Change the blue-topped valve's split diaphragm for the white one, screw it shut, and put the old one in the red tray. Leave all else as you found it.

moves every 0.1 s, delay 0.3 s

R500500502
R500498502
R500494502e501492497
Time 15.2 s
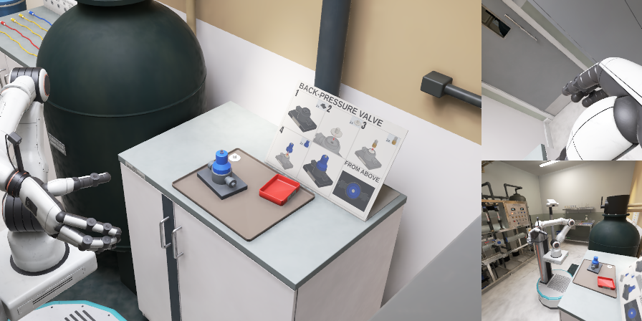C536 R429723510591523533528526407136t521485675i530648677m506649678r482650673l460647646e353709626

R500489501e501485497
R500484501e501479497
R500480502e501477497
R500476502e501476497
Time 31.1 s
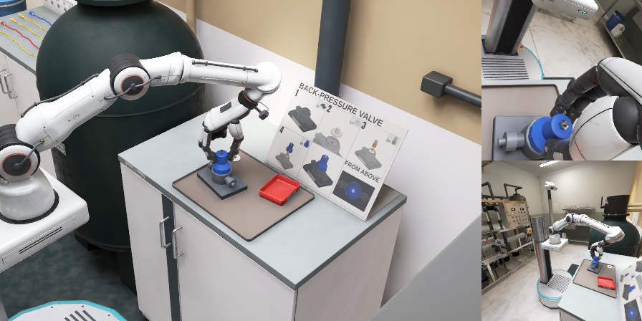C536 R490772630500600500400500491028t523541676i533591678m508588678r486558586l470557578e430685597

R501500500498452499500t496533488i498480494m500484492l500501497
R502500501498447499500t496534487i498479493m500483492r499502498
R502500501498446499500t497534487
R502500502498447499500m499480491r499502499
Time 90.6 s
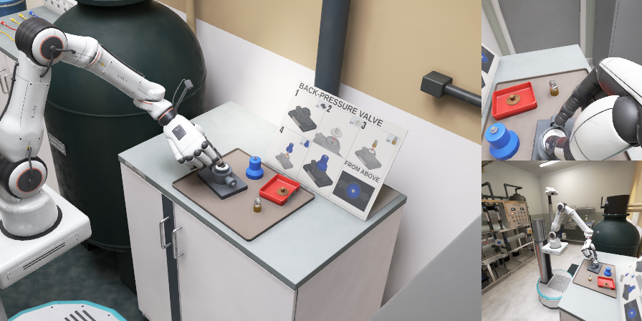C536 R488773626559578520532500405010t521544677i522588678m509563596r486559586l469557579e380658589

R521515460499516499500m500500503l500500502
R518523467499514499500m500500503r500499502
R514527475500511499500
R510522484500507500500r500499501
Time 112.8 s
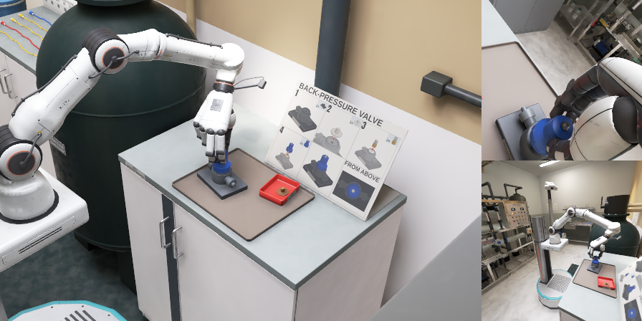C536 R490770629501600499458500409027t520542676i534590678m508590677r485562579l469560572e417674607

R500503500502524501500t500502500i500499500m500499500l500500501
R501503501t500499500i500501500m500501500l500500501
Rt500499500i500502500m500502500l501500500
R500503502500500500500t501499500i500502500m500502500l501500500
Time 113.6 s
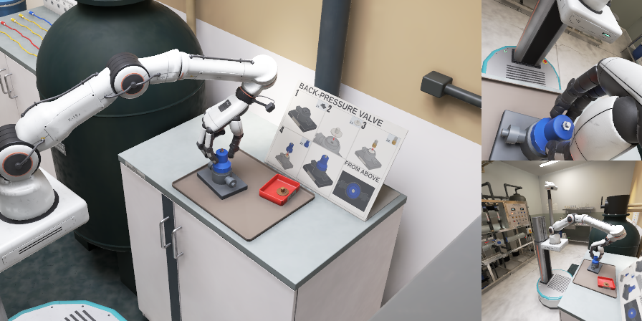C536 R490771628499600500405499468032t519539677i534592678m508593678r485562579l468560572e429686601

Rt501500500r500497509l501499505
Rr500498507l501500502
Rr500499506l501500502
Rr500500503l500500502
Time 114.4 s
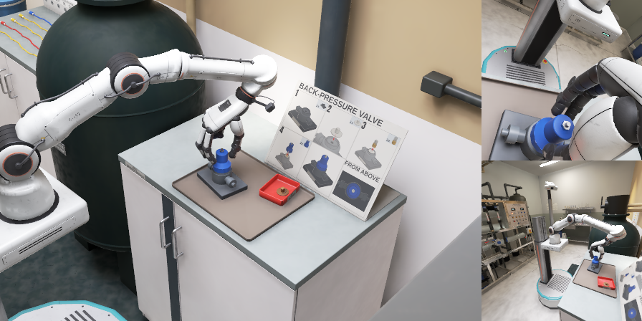C536 R490771629500600500405499468043t521534677i534599678m509599678r486557592l469556581e429686601

R499500503499449500500l501500502
R499500503498446500500
R499500502498447499500
R499499501499447499500
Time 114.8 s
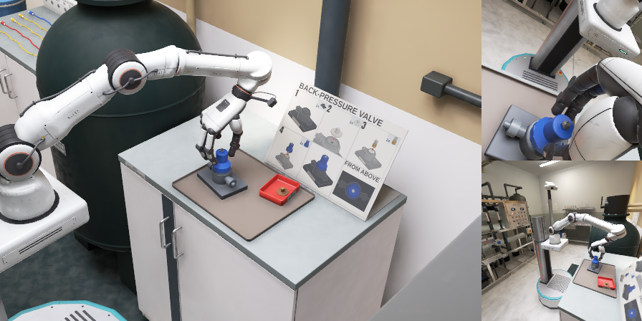C536 R490771629500600501419500442044t521534677i534599678m509599678r486557594l469556584e426683604

R499499502499446500500
R499500502498446500500
R499500502499448499500
R499500501499449499500t500502500i500499500m500499500
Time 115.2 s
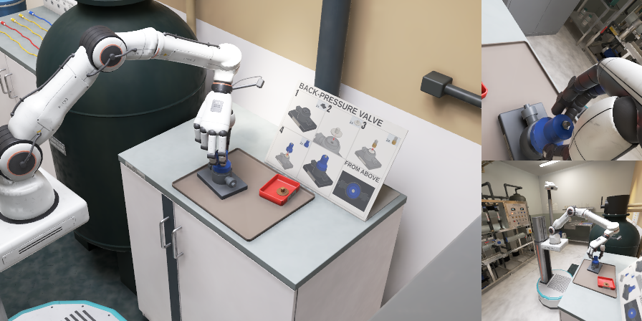C536 R490771629499600501486501401044t521534677i534599678m509599678r486557594l470556584e412667606

R498500502499450499500t500504500i500495500m500496500
R498500502500451499500
R499500501500451499500t500504500i499499500m500498500
R499501500500452500500t501516497i499494499m500493498r500501497l500500497
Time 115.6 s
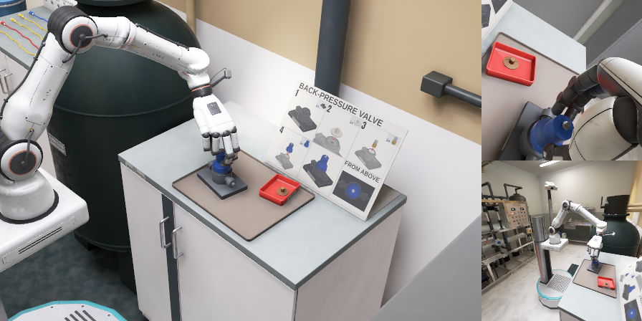C536 R490771629499600500561501421043t521534677i534599678m509599678r486557594l470556584e397652598

R498500500501462499500t502525493i498489497m500488496r500500496l501500496
R499499500501480499500t500497500i500499500m500500501r500500501l500500501
Rt499494501l500500502
Rt498493501i501501501r500500503
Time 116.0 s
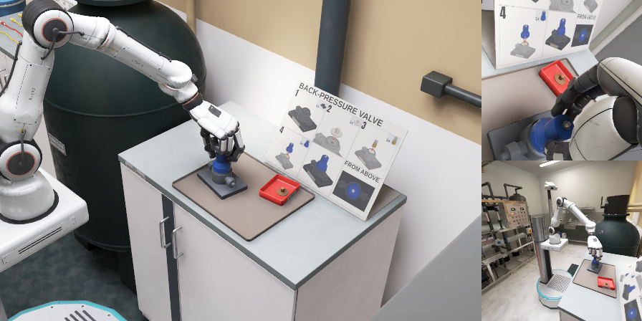C536 R489771629499600499599501483033t521541676i533595678m509595677r486557593l470556584e387644586

Rt500511498i500495499m500494498r500500499l501500500
Rt502528492i499488497m499487495r500500496l501500496
Rt504541485i497481494m499480491r500500496l501501496
Rt504537486r500500496
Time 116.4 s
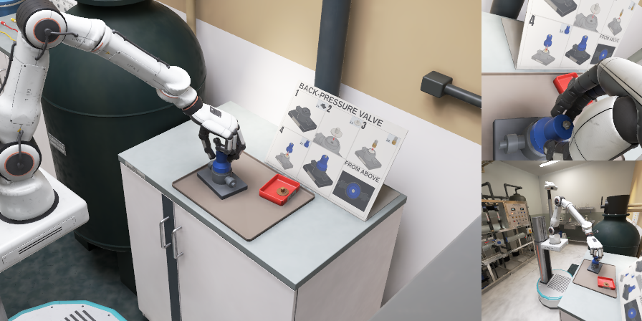C536 R489770629500600500600500501035t522538677i533595678m509595679r486557594l469556584e385642583

R501501502500509500500t504537486i497481494m500480492r500500496l501501497
R501500502500529500500t504536486r500500496l501501497
R501500502500543500500r500501496l501501497
R501500502500548500500t504537486m499481492r500501496l500501497
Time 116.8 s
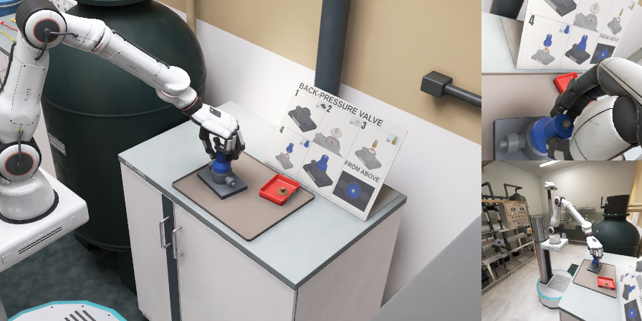C536 R489771629500600500600500501027t521544676i534592678m508593677r486557590l470557580e385642583

R501500502500550500500
R501500502499549500500r499501496l500501497
R501500502499551500500
R501500502499553501500i497483494r500501497l500501497
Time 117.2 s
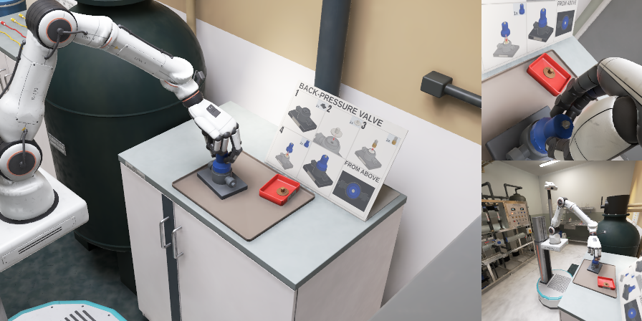C536 R489771629499600501585501448027t521544676i534591677m509592678r486558585l470558577e390647591

R501500501500554501500r500502498
R500500501500554501500
R500500501500554501500
R500501501501555501500r499502499
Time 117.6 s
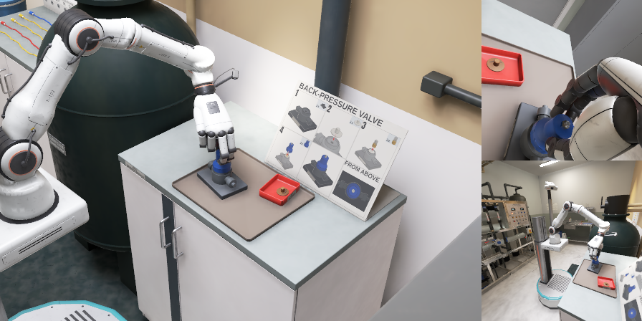C536 R490771629500600500526500404027t521543676i534591677m509592678r486558581l469559573e403659603

R500501500501554500500
R499501501501554500500
R499501501501551501500t503531489i498486496m499485494
R499501501501534501500t501512497i499495499m500494498
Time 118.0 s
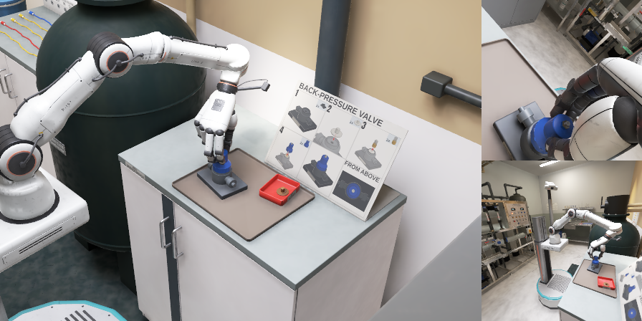C536 R490771629500600500449500414027t521543676i534591677m509592677r486560580l469559572e419676607

R499500502501513501500t500499500i500501500m500501500r500499500
R498500502t500499500i500501500
Rt500499500i500502500m500502500
R499501502501500500500t500499500i500502500m500502500
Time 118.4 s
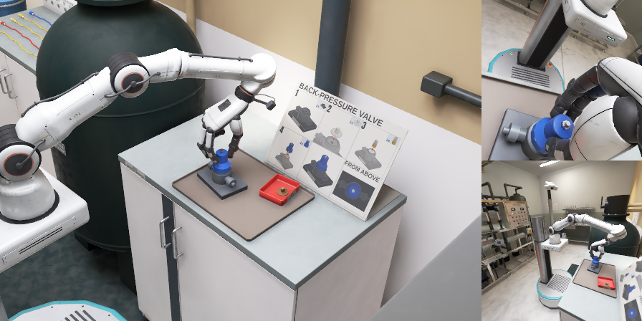C536 R491771629500600499406500466027t521543676i534592678m508592677r485561579l469559572e429686601

Rt500495500i500505500m500505500r500500501l500499501
Rt500494500i500506500r500498506l501498505
Rt500494500i500504500r500498505l500498504
Rt500498500i500501500r500498510l501498508
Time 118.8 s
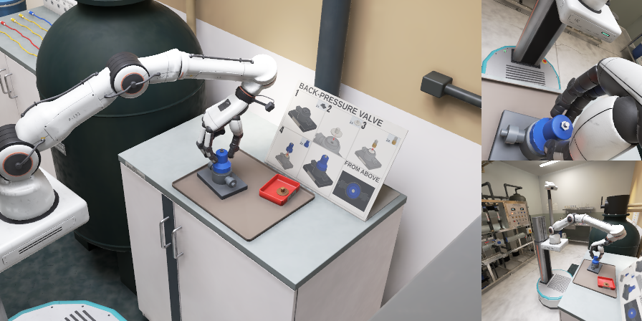C536 R490771629500600500405500469033t522540677i534594678m509594678r486560580l469559572e429686601

Rl500499505
R500501500r500499506l501500504
Rr500500503l501500502
R500501501r500500503l501500502
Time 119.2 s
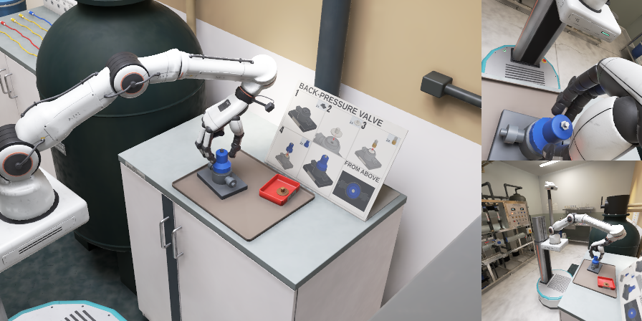C536 R490771629500600500405500469044t521533676i534599678m509598678r486558586l469557577e429686601

Rl500500502
Rl500500502
R500501502500490500500i500501500m500501500l500499502
R500501502500469500500l501499501
